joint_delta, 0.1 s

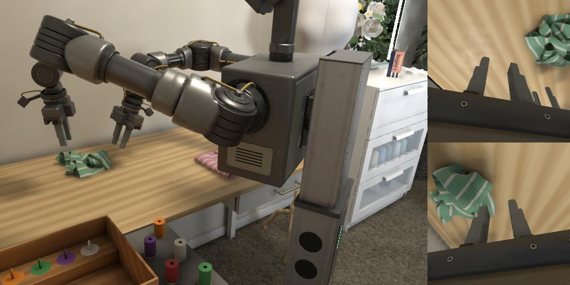R joints 94 6 -97 80 -64 -1 78, 600 35 887, 19 32 -93, -98 9 -17, 30. L joints 113 23 -118 74 -73 31 -8, 616 240 968, -3 -11 -99, 52 -85 8, 30. Torso joints 665. Base. Camera -245 910 1392, 43 -82 -39, -88 -48 4

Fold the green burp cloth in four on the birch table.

R477482506448503492559500 L514500465493521535509500 B500500500
